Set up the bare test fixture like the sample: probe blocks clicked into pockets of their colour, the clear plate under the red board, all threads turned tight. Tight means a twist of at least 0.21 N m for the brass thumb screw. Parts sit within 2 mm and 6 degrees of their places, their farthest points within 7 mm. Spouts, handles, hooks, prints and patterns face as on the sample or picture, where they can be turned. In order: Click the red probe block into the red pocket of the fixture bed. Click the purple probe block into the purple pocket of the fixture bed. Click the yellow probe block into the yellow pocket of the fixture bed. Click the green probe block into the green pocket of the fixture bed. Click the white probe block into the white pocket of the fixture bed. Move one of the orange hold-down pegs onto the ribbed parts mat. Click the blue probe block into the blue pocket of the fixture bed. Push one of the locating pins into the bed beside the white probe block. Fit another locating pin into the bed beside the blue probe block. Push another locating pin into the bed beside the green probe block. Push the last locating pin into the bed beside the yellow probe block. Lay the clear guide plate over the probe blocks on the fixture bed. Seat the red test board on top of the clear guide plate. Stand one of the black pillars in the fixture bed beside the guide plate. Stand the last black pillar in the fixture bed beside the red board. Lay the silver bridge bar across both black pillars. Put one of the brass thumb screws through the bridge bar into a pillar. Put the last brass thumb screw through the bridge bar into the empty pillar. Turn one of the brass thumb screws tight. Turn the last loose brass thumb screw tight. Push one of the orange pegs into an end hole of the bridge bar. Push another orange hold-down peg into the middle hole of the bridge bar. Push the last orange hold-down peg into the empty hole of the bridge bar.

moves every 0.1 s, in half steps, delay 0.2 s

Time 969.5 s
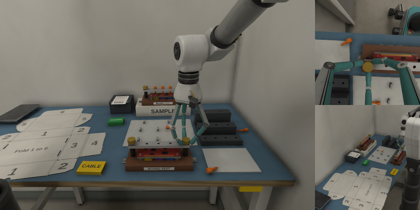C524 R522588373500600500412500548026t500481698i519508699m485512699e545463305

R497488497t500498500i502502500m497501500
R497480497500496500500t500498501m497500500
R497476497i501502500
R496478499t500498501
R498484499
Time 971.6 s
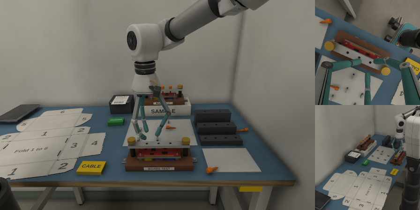C524 R489580374500600500400500509037t500475699i521512699m478513700e545473316

R460534498
R480528496
R493518496
hold
hold
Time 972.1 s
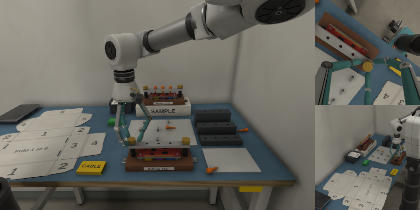C524 R476586375500600499400500494037t500475699i521512699m478513700e543486324

hold
hold
R498498501500484500500t500502500i497498500m504497499
R498498501500470500500t500507498i491495497m510494497
R498498501502458499500t500502499i497498499m503498499
R498498499502454499500t500499501i502501501m497501501
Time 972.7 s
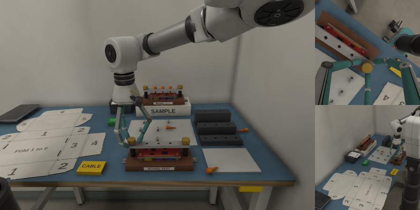C524 R476587375500600500400500492036t500476699i521512699m479512700e543486324

R498496499500454500500i504503502m496502501
R498496499500448500500i503502501
R498498499500424500500m499501500
R498498499500394500500
R498498499500372500500m501500500
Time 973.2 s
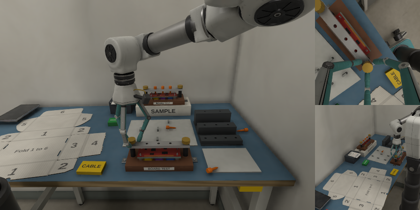C524 R476587375500600500408500461034t500477700i520512700m479512700e543486324

R498498499500362500500
R498498499501360502500e504484499
R498498499501358502500
R498498499501358502500
R497498497500358500500
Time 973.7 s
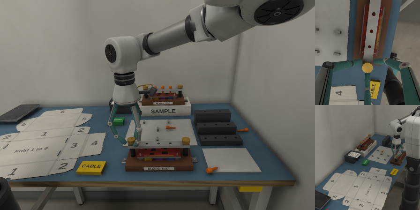C524 R476587375500600500468500405034t500477700i521512700m480512699e543486325

R497498497502358499500
R498498499502358499500
R498498499500356500500
R498498499500356500500
R498498499500358500500
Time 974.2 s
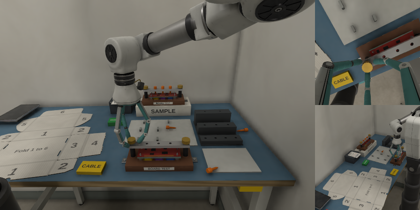C524 R476587375500600500562500422034t500477700i521512700m480512699e543484325

R498498499501358502500
R498496499501358502500e502484499
R498496499500358500500
R498498499500358500500
R497498497500358500500
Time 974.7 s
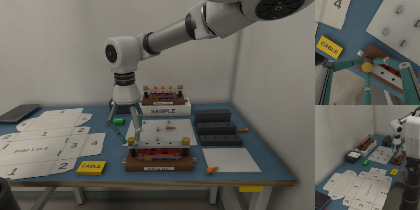C524 R476587375500600500599500511034t500477700i521512700m480512699e543484326

R497498497500356500500
R497498497500356500500
R498498499500356500500
R498498499500358500500
R498498499500358500500
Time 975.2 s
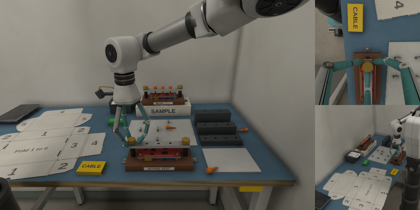C524 R476587375500600500544500590034t500477700i521512700m480512699e543483327

R498498499500366500500
R498498499500402500500
R498498499500444500500
hold
Rt500504500i498498500m502499500
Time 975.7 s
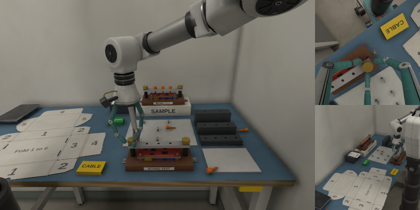C524 R476587375500600500454500589034t500477700i521512700m480512699e543482327

Rt500506500i496497500m504497500
Ri496497500
Rt500502499i498499499m502499499
R498498499500508500500t500506498i494497498m506497498
R498498499500546500500t500507498i493496498m507496498
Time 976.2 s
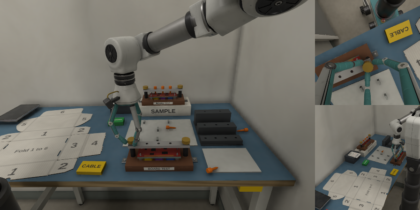C524 R476587375500600500445500584026t500481700i518510700m483509699e543482327

R498496499500592500500t500507498i492495498m507496498
R498496499500626500500t500509497i489494496m509494497e502494491
R496498499500640500500t500510496i487495495m509493496
R496498499500644500500t500509497i487495496
R496496499499646498500
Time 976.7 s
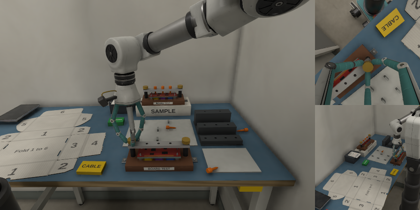C524 R476588375500600500482500598023t500483699i517508699m485509699e543483327

R498496499499648498500t500511497i487495496m511493496
R498496499499648498500
R498496499500648500500
R498496499502648499500t500512496i485494495m512492495e502492491
R498496501502648499500t500511497i487494496m511492496
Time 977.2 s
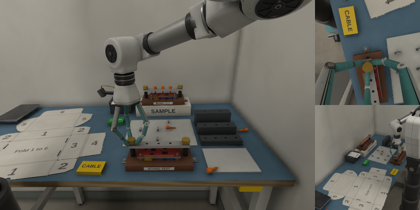C524 R476588375500600499574500567022t500483699i516508699m485508699e543484327

R498496501499648498500
R500496500499648498500t500512496i486493495m513492495
R499496498499648498500t500513496i484492494m515491494
R499496498500648500500t500515495i483492493m517490493
R499496498500648500500i483491493
